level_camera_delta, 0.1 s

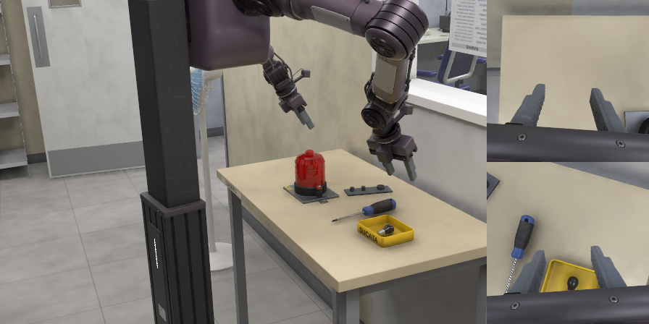R 377 537 1511, 35 87 34, 68 0 -73, 55. L 187 531 2043, 49 86 13, 25 0 -97, 55. Base. Camera 1476, -2 31 95, 100 5 0

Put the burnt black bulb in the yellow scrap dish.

R504494503501498498500 L500500500 B500500500
